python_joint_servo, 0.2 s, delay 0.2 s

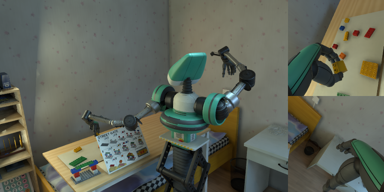R joints 121 17 -80 71 -99 96 -127, 528 -20 601, 0 0 -100, 100 0 0, 96, tips 15 -12 123, 21 106 124, 4 106 125, -13 107 122, -28 104 102. L joints -55 13 118 62 81 -93 -74, -300 640 199, 1 -2 -100, -79 -62 0, 26, tips 15 -27 124, 23 -68 125, 7 -69 125, -10 -43 56, -22 -42 51. Torso joints 371. Base. Camera -1213 -821 971, 68 68 -27, 70 -72 -4
right.servo_j([2.117, 0.294, -1.394, 1.233, -1.727, 1.667, -2.221])
right.gripper.move(0.096)
right.move_thumb(0.015, -0.012, 0.123)
right.move_index(0.021, 0.106, 0.124)
right.move_middle(0.004, 0.106, 0.125)
right.move_ring(-0.013, 0.107, 0.122)
right.move_little(-0.028, 0.104, 0.102)
left.servo_j([-0.965, 0.223, 2.051, 1.088, 1.411, -1.630, -1.299])
left.gripper.move(0.026)
left.move_thumb(0.015, -0.027, 0.124)
left.move_index(0.023, -0.068, 0.125)
left.move_middle(0.007, -0.069, 0.125)
left.move_ring(-0.010, -0.043, 0.056)
left.move_little(-0.022, -0.042, 0.051)
torso.move(0.371)
base.move(0.000, 0.000, 0.000)

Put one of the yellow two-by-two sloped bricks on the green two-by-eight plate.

left.servo_j([-1.003, 0.207, 2.122, 0.810, 1.369, -1.469, -1.335])
left.gripper.move(0.011)
left.move_thumb(0.018, -0.052, 0.115)
left.move_index(0.022, -0.054, 0.121)
left.move_middle(0.006, -0.056, 0.120)
